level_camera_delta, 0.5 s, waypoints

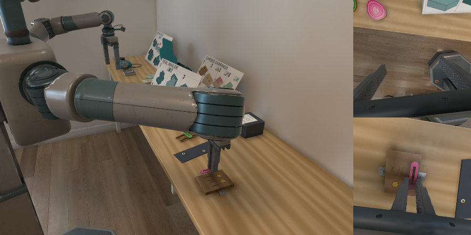R 134 611 760, 0 100 0, -37 0 93, 16. L -376 410 1449, 0 100 0, 61 0 -79, 128. Base. Camera 665, 0 46 89, 100 0 0

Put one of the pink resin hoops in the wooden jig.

R514512492500501499494 L500500500
